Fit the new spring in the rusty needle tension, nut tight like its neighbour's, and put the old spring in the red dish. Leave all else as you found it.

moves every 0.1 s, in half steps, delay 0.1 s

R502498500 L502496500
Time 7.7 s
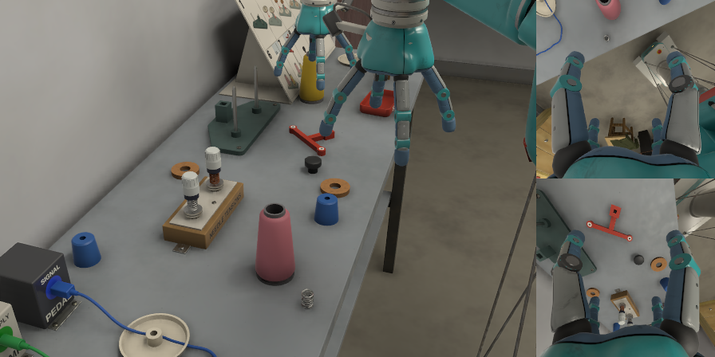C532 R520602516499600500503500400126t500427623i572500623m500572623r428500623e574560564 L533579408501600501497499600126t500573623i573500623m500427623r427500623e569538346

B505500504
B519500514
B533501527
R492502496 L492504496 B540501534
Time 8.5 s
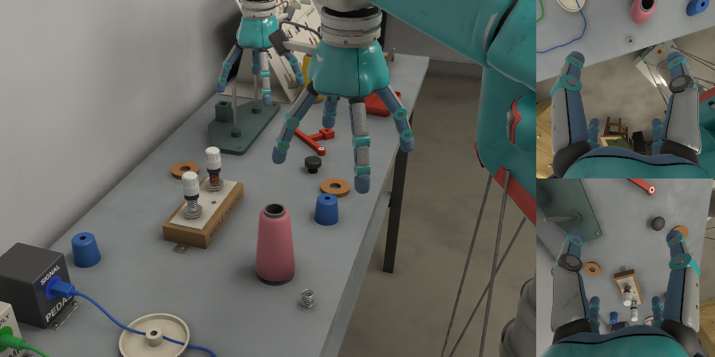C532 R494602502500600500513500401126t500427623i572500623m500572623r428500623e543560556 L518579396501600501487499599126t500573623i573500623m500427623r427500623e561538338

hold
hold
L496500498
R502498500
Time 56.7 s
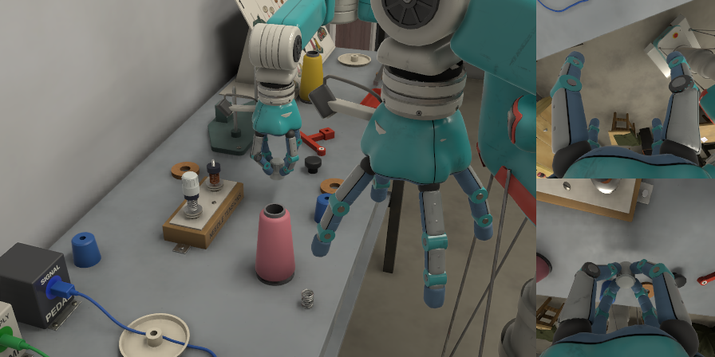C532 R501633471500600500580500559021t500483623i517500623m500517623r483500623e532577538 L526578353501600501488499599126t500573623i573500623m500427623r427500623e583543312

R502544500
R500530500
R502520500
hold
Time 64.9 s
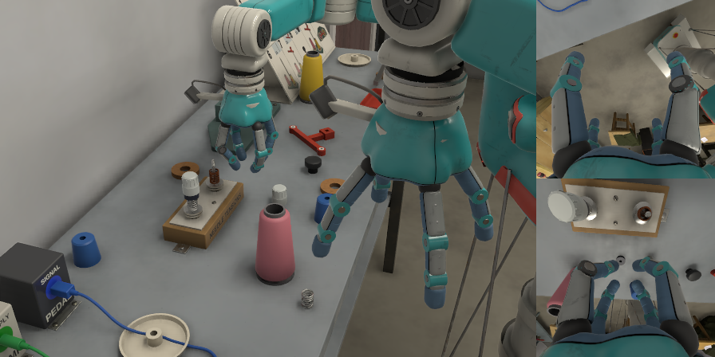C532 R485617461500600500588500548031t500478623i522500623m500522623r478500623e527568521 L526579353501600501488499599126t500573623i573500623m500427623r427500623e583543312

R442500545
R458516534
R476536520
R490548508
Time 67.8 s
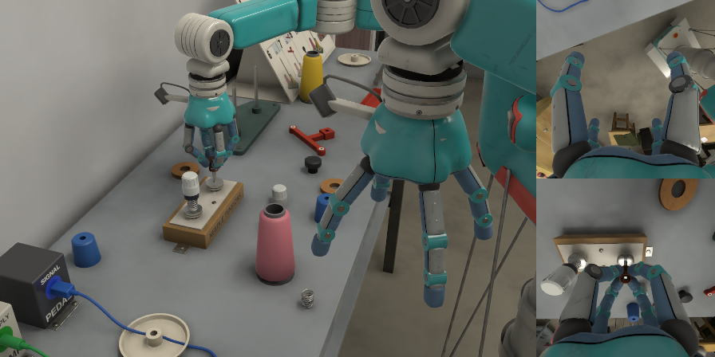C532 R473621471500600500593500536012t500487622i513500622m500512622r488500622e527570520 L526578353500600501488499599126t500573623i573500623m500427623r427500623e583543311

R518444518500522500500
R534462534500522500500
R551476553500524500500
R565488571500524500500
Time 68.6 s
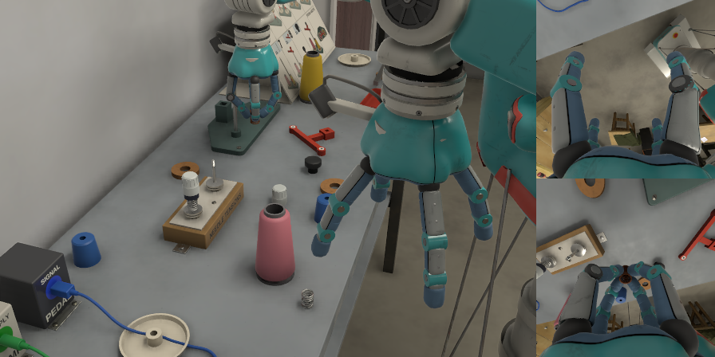C532 R495612495499600500600501502012t500487622i513500622m500512622r488500622e540565553 L526578353501600501488499599126t500573623i573500623m500427623r427500623e583543311

R579498581500522498500
R579500581500524498500
R575496581500524498500
R577496583500522498500
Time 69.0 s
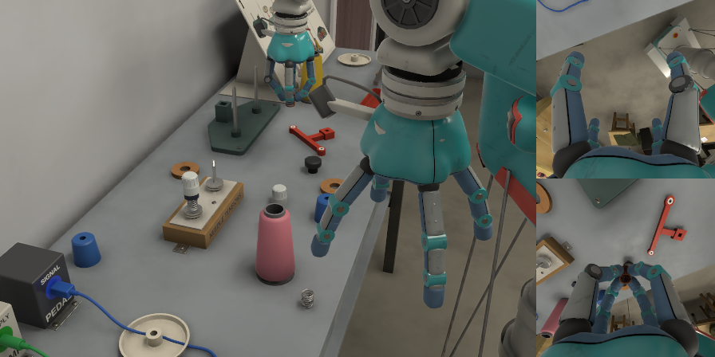C532 R512612512499600500599501485012t500487622i513500622m500512622r488500622e557561570 L526578353501600501488499599126t500573623i573500623m500427623r427500623e583543312

R577496583500522500500
R577496583502522500500
R577496583500524500500
R577496581500524498500
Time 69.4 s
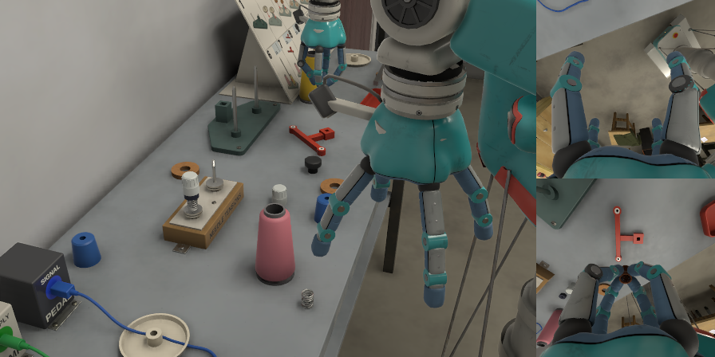C532 R528612530499600500595501468012t500487622i513500622m500512622r488500622e581555581 L526578353501600501488499599126t500573623i573500623m500427623r427500623e583543312

R577496583500524498500
R575498581500522500500
R577498583500522500500
R577502581500522500500e616472483
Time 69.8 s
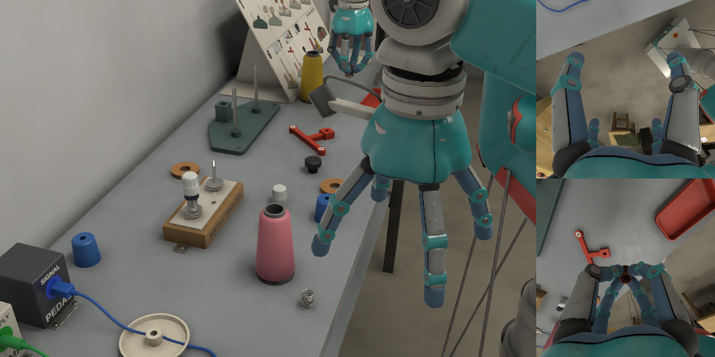C532 R544612548499600500588500453012t500487622i513500622m500512622r488500622e608547581 L527578353501600501488499599126t500573623i573500623m500427623r427500623e583543312

R575508581500524500500t500509494i485499491m500487493r513499493
R571522577500524500500
R567536571502524498500
R555550559502522498500
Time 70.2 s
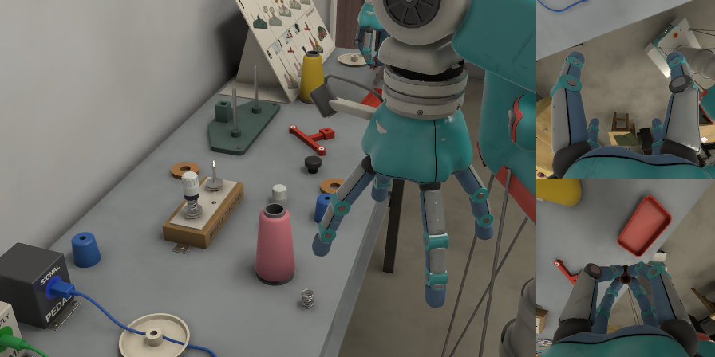C532 R559617564500600500578500438012t500487621i512500622m500512622r487500622e628542576 L527578353501600501488499599126t500573623i573500623m500427623r427500623e583543311

R540564544500522500500
R524566528500522500500
R512556514502524500500
R504536504502518500500
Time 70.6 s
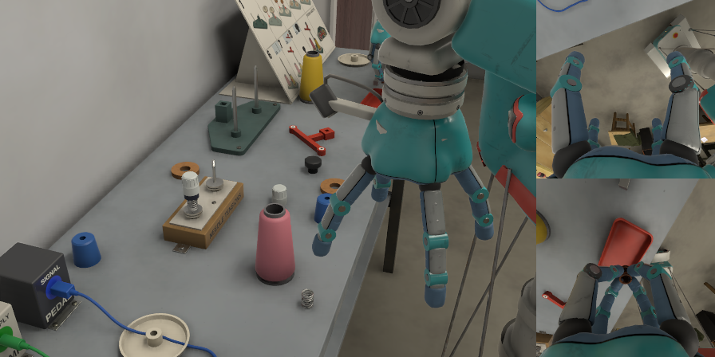C532 R565631571500600500567500426012t500487621i512500622m500512622r487500622e628541575 L527578353500600501488499599126t500573623i573500623m500427623r427500623e583543311

R502514500500508500500
hold
hold
hold
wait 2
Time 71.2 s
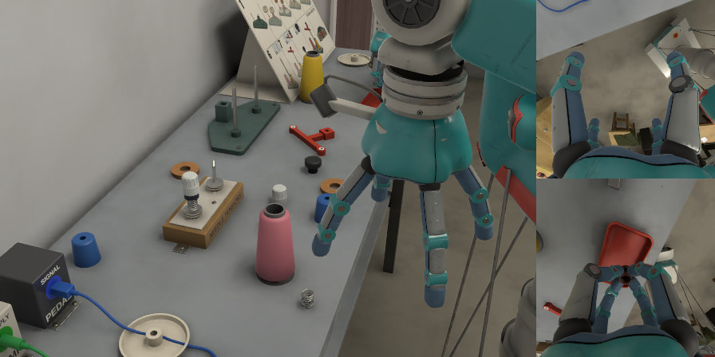C532 R565633571500600500564500423012t500487621i512500622m500512622r487500622e627541575 L527578353500600501488499599126t500573623i573500623m500427623r427500623e583543311

R500498500
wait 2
R500498500
hold
R500500502
R494510510
R490522516
R492532514e478514512
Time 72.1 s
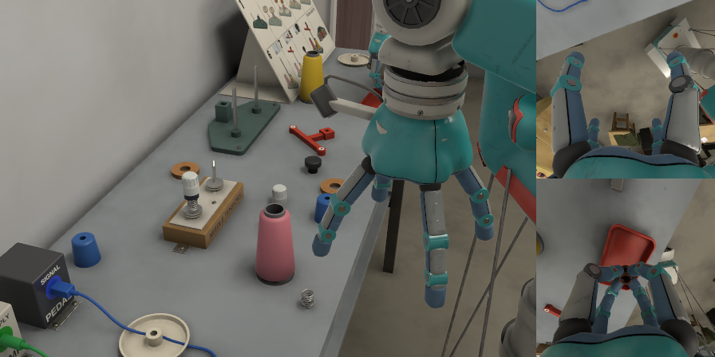C532 R564636573500600500564500423012t500487621i512500622m500512622r487500622e624542577 L527578353500600501488499599126t500573623i573500623m500427623r427500623e583543311

R498534506
R500528500t500508496i486499492r514499493
R502518500
R502508500
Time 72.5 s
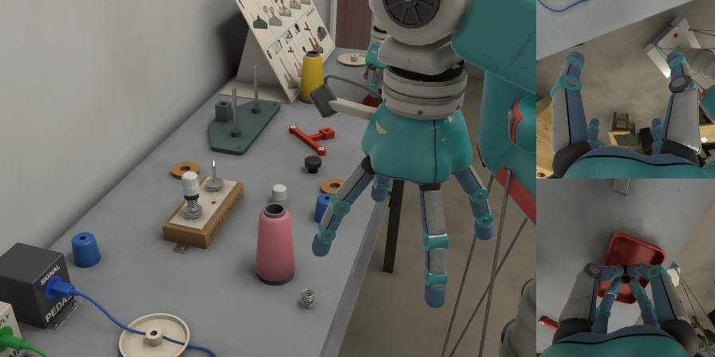C532 R563642574500600500564500423012t500487621i512500622m500512622r487500622e621544578 L527578353500600501488499599126t500573623i573500623m500427623r427500623e583543312

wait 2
Rt500506497i489499494m500490495r511499494
Rt500502499i496500498m500497498r504500498
R500496500t500499500i501500500m500501500r499500500
Rt500498500i502500500m500502500r498500500
Rt500497500i503500500m500503500r497500500
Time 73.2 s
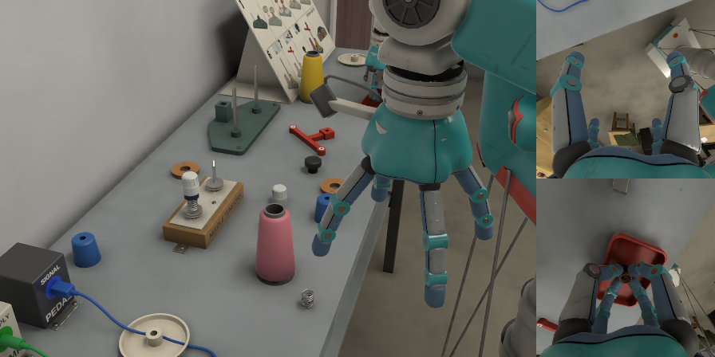C532 R563642574500600500564500423016t500485622i514500622m500514622r485500623e621544578 L527578353500600501488499599126t500573623i573500623m500427623r427500623e583543312

R502492500500502500500t500496500i504500500m500504500r496500500
R502474500500506500500t500495500i506500500m500506500r494500500
R500452498500508500500t500496501i505500501m500505501
R498430492500510500500t500497501i504500501m500504501r496500500
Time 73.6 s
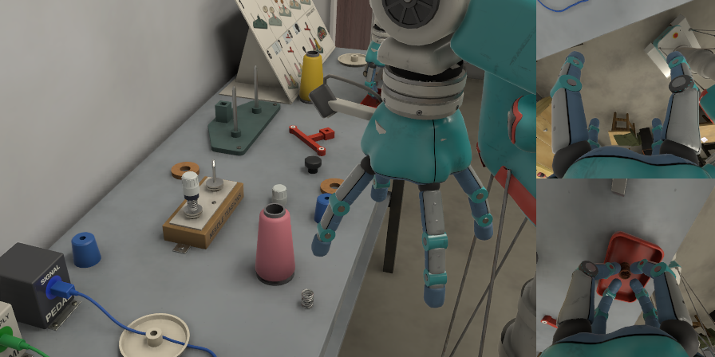C532 R563637574500600500561500421026t500480622i519500622m500519622r480500623e624543577 L527578353500600501488499599126t500573623i573500623m500427623r427500623e583543312

R496416482500512500500
R490418464500512500500e528498492
R483428446500510500500m500501500
R477440426500510500500
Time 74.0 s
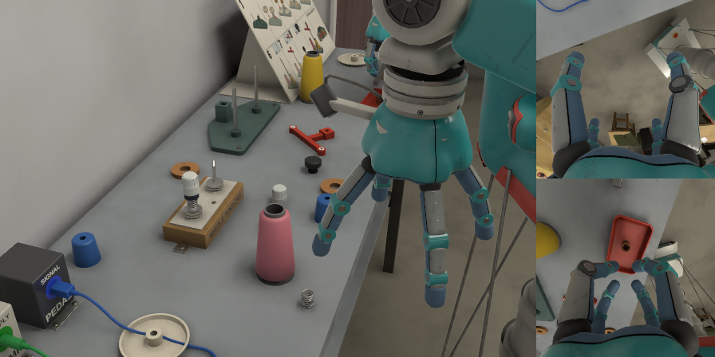C532 R561621566500600500555500416029t500479623i521500623m500521623r478500623e629542575 L527578353500600501488499599126t500573623i573500623m500427623r427500623e583543312

R473454410500512500500
R469470402500512500500t500499500
R467482400500510500500
R469492396498510500500
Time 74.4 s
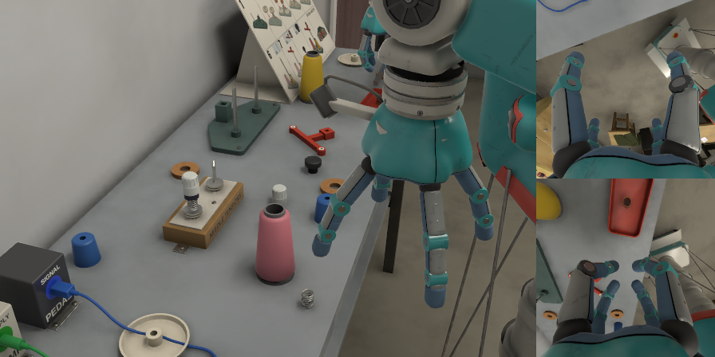C532 R555614546500600501548501412030t500478623i521500623m500522623r478500623e617543579 L527578353500600501488499599126t500573623i573500623m500427623r427500623e583543311

R469496396498512500500
R467498396500512500500
R467498398500512500500
R467498396500512500500
